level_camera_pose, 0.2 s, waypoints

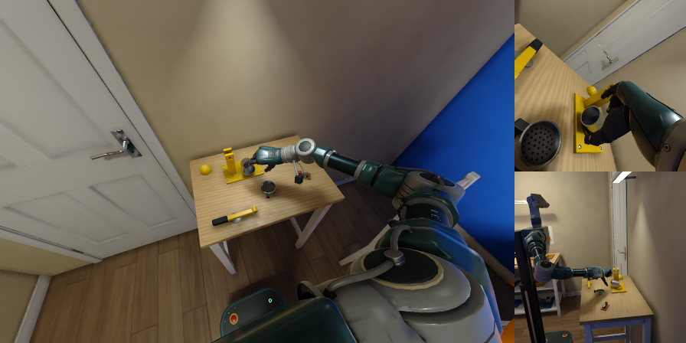R -6 553 460, -43 86 28, -90 -43 -7, 58, tips 15 -3 124, 15 96 125, 7 44 74, -10 40 66, -21 39 60. Camera 651, 0 78 62, 100 0 0
R499638365457586528410457493058t500500500i500500500m500500500r500500500l500500500

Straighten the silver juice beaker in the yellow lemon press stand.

R496638366455584530411456491057t500501500i500501500r500500499
